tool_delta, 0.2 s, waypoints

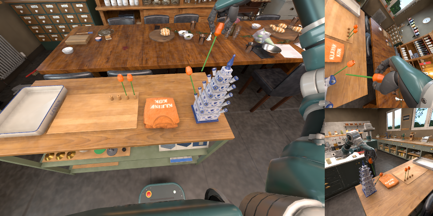R 227 198 538, 11 96 24, -86 -3 51, 23, tips 14 25 124, 23 62 125, 6 66 125, -10 43 56, -22 42 51. Base. Camera 642, 0 81 59, 100 0 0

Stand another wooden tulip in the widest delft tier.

R463477538501506503485t502517496i498491497m500490497r500500500l500500500
